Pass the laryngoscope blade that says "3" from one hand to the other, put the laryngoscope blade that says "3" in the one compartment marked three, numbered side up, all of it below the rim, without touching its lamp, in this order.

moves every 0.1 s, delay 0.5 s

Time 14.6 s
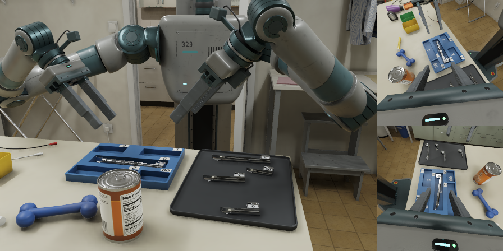C519 R452564446563575482473500404060e360556511 L502551421442576531547500588070e600550436

hold
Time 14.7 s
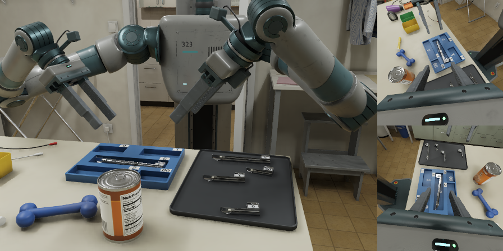C519 R452564446563575482473500404060e360556511 L502551421442576531547500588070e600550436

done
